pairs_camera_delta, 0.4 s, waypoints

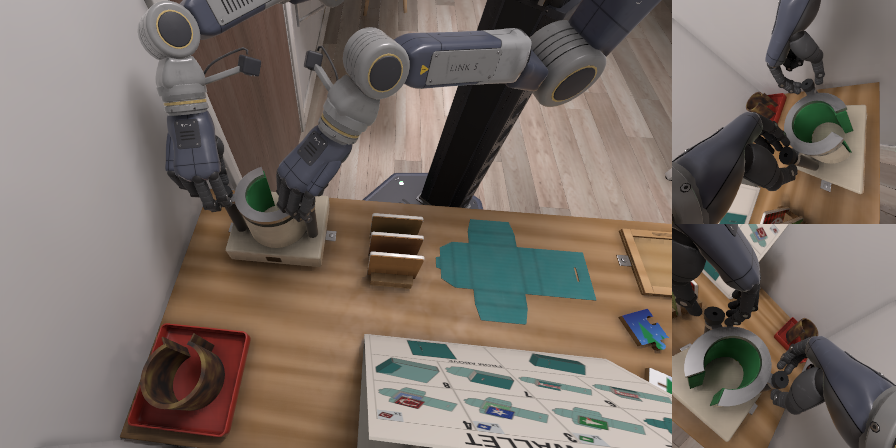R -194 -58 579, 2 50 87, 11 86 -50, 31, tips 15 24 125, 23 69 125, 6 70 125, -10 40 66, -22 39 59. L -49 -46 569, 2 50 86, 81 -52 28, 30, tips 15 -24 124, 21 -69 125, 4 -70 125, -12 -70 122, -27 -72 109. Base. Camera 640, -2 -50 -86

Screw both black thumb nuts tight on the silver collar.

R: position x=-1 y=+0 z=+0 rotation rx=+0.0 ry=+0.4 rz=+0.4 grip=-9 thumb thumb_x=+0 thumb_y=+5 thumb_z=+0 index index_x=+0 index_y=-4 index_z=+0 middle middle_x=+0 middle_y=-5 middle_z=+0 ring ring_x=+0 ring_y=+0 ring_z=-1 little little_x=+0 little_y=+0 little_z=+0 | L: position x=+0 y=+0 z=+0 rotation rx=+0.0 ry=+0.4 rz=+0.4 grip=-9 thumb thumb_x=+0 thumb_y=-7 thumb_z=-1 index index_x=+0 index_y=+4 index_z=-1 middle middle_x=+0 middle_y=+1 middle_z=+0 ring ring_x=+0 ring_y=+4 ring_z=+0 little little_x=+0 little_y=+4 little_z=+0 | base forward=+0 left=+0 turn_left=+0.0
